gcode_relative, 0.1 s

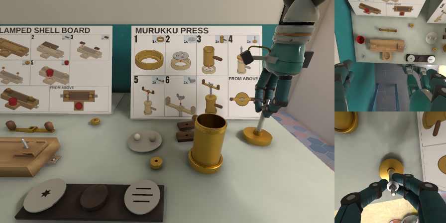R 535 -228 90, 0 0 -100, 99 -16 0, 6, tips 0 -11 144, 12 11 146, -12 12 146. L 456 374 430, 0 0 -100, 0 -100 0, 126, tips 0 75 145, 12 -74 147, -12 -74 147. Base. Head 1 29. Camera 199 2 265, 88 2 -48, 2 -100 0

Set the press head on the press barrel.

T1 G91 G1 X0.0 Y-0.1 Z0.5 A0.0 B0.0 C0.0 S0.0
T1 M100 (middle) 0.0 -1.0 -0.3
